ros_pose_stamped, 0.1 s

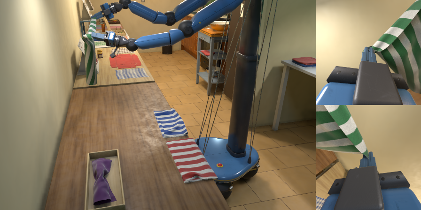R 899 -141 1346, 93 0 -37, 37 0 93, 5. L 900 79 1276, 93 -28 24, -8 -79 -61, 2. Base. Camera 846 1639 1540, -18 -89 -42, -98 20 -2
right_pose: {position: {x: 0.8987, y: -0.1413, z: 1.3462}, orientation: {x: 0.585, y: 0.587, z: 0.396, w: 0.396}}
right_gripper: {position: 0.0048}
left_pose: {position: {x: 0.8998, y: 0.0792, z: 1.2761}, orientation: {x: -0.548, y: 0.286, z: -0.772, w: 0.150}}
left_gripper: {position: 0.0020}
base: {forward: 0.0000, left: 0.0000, turn_left: 0.000}

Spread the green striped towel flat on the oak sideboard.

right_pose: {position: {x: 0.8982, y: -0.1284, z: 1.3847}, orientation: {x: 0.581, y: 0.580, z: 0.403, w: 0.405}}
right_gripper: {position: 0.0001}
left_pose: {position: {x: 0.8999, y: 0.0801, z: 1.2759}, orientation: {x: -0.548, y: 0.285, z: -0.772, w: 0.150}}
left_gripper: {position: 0.0000}
base: {forward: 0.0001, left: 0.0000, turn_left: 0.000}
